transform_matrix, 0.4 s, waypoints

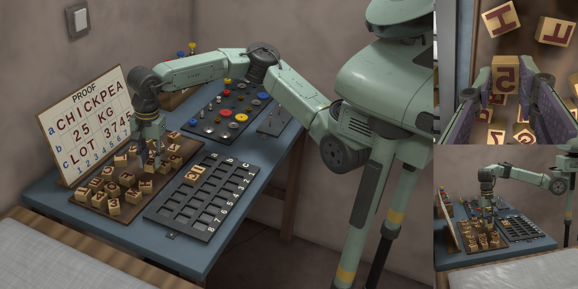R 669 281 72, 0 0 -100, 91 42 0, 27. Base. Camera -145 913 852, 54 -61 -58, -74 -68 2
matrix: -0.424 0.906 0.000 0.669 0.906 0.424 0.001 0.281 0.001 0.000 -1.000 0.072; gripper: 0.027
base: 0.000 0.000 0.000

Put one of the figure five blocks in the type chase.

matrix: 0.031 1.000 -0.003 0.631 1.000 -0.031 -0.005 0.251 -0.005 -0.003 -1.000 0.087; gripper: 0.020
